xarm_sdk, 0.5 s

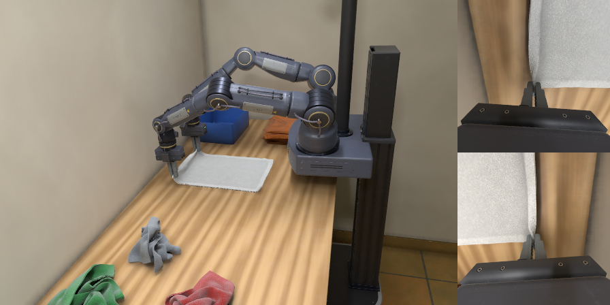R 614 -92 39, -8 1 -100, 99 -9 -8, 4. L 633 169 39, -9 1 -100, -99 9 9, 4. Base. Camera 41 1570 809, 22 -88 -41, -97 -22 -5
right.set_servo_cartesian([613.6, -92.1, 39.2, -175.3, 0.1, 85.1])
right.set_gripper_position(33)
left.set_servo_cartesian([633.5, 169.1, 39.0, 175.1, 0.1, -95.1])
left.set_gripper_position(34)
base.move(0.0, 0.0, 0.0)

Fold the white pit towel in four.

right.set_servo_cartesian([576.1, -89.5, 114.1, -175.8, 0.1, 85.0])
right.set_gripper_position(0)
left.set_servo_cartesian([596.0, 170.6, 113.7, 176.0, 0.0, -94.9])
left.set_gripper_position(30)
